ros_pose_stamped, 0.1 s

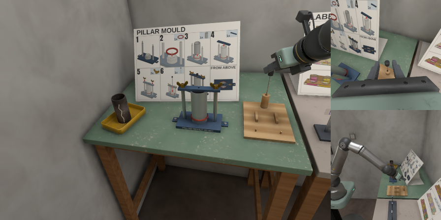R 674 92 164, 65 39 -65, 50 -86 -1, 36. Camera 8 213 460, 77 30 -57, 29 -95 -11
pose: {position: {x: 0.6743, y: 0.0924, z: 0.1643}, orientation: {x: -0.878, y: -0.235, z: -0.402, w: 0.113}}
gripper: {position: 0.0358}

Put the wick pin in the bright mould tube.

pose: {position: {x: 0.6831, y: 0.0971, z: 0.1553}, orientation: {x: -0.878, y: -0.235, z: -0.402, w: 0.113}}
